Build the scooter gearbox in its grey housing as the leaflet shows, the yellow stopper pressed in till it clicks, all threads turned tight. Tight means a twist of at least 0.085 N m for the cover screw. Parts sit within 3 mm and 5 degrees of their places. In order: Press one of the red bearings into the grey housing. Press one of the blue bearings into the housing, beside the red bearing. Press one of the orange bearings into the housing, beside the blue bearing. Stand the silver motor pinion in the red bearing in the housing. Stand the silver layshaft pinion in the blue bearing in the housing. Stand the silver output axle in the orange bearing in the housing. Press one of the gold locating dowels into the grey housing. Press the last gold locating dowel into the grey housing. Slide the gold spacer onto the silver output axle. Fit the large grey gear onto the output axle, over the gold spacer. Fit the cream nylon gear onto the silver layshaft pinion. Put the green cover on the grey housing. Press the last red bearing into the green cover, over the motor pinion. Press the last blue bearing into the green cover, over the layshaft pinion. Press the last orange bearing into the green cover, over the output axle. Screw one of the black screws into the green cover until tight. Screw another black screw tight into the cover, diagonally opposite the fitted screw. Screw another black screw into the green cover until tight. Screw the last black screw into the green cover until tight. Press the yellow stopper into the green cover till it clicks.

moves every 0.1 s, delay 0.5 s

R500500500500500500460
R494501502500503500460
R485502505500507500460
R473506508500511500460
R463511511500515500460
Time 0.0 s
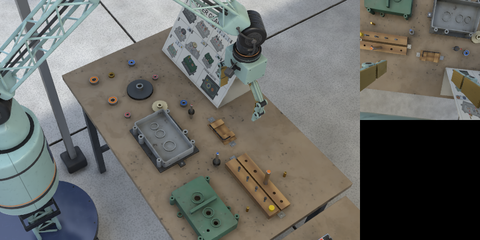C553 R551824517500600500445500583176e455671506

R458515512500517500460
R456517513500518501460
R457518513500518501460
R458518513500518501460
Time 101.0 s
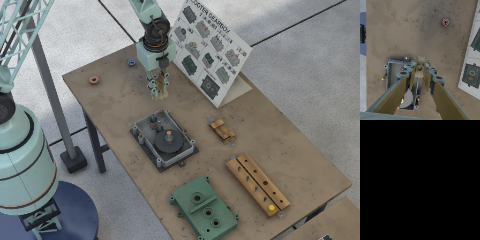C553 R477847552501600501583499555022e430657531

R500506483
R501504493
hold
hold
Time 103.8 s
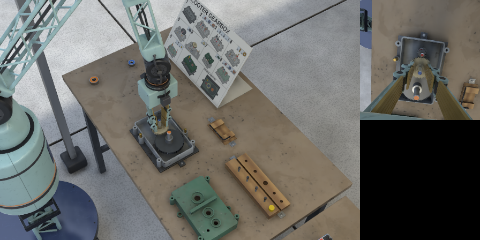C553 R478863522500600500584500555034e447665515

R508465484500509500500
R513470474500514500500
R516483469500517500500
R518497466500519500500
R517504465499519501500
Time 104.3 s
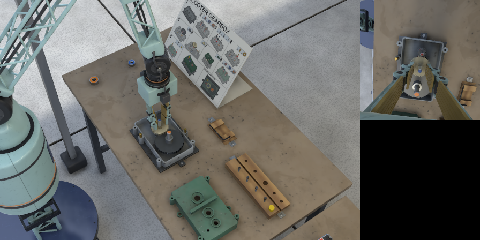C553 R479860522500600500584500555035e444663515

R517506465499519500500
R517507466499519500500
R517507465499519499500
R517507465498519499500
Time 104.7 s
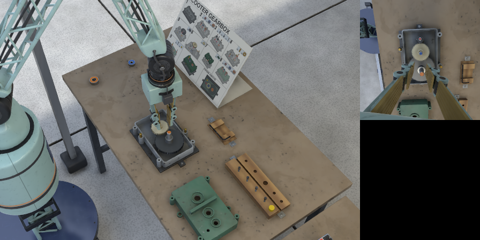C553 R484848511500600501593499536035e436656506

R517507465498519499500
R518507465498519499500
R517507465499519500500
R517507466499519500500
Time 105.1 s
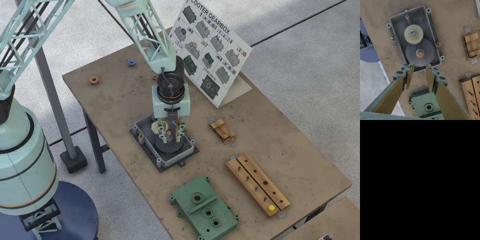C553 R490850498499600501599501511035e441659496

R517507465498519499500
R517507466498519499500
R517506465498519499500
R517507465499519499500
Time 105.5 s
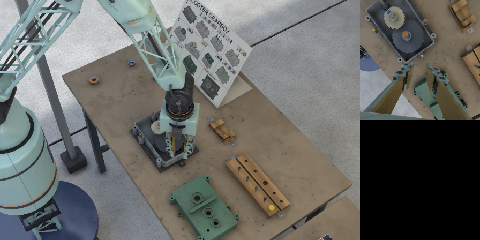C553 R499853482500600501598501479035e446663486

R517507466499519499500
R517507465498519499500
R517508466498519499500
R516509467499518499500
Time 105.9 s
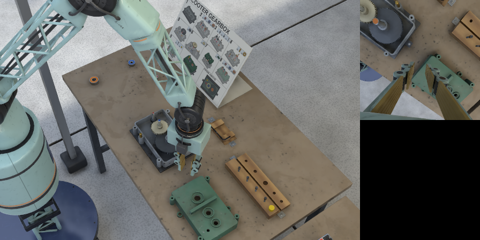C553 R506856467499600501588501453035e450667476

R513509472499515499500
R509509481498510499500
R505505491498505499500
R502503497
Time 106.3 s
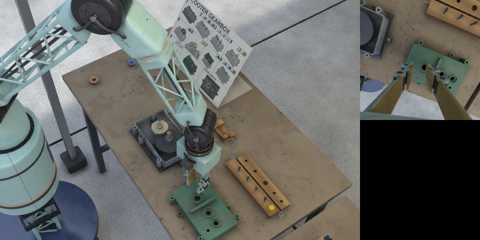C553 R513859452499600501571501430035e455672467

hold
hold
hold
R501505499500501500494
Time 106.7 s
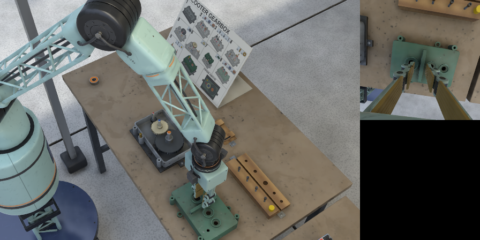C553 R518862442500600501556501417035e458678459

R501511498
R501514499500501500500
R501512500
R500508500
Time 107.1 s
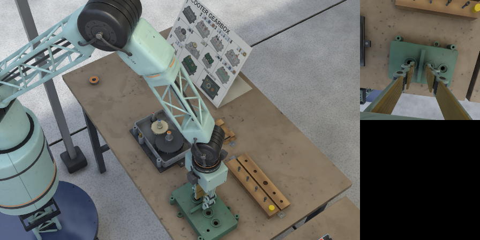C553 R519863442500600500556500417035e459678459

R500506500
hold
hold
R500500500500500500490
